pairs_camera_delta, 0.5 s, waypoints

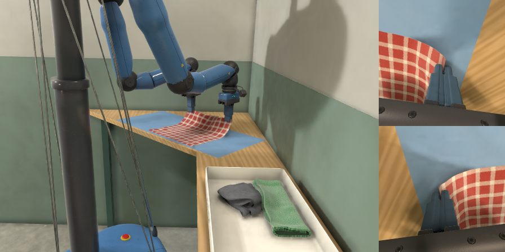R 178 -34 1434, 1 96 30, -71 21 -67, 2. L 9 -84 1597, 1 95 30, 71 -22 67, 2. Base. Camera 1241, 2 -96 -28

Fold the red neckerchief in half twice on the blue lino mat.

R: position x=-48 y=-21 z=-50 rotation rx=+1.9 ry=+0.5 rz=-1.7 grip=+3 | L: position x=-48 y=-21 z=-48 rotation rx=+2.2 ry=+1.0 rz=-3.3 grip=+3 | base forward=+0 left=+0 turn_left=+0.0
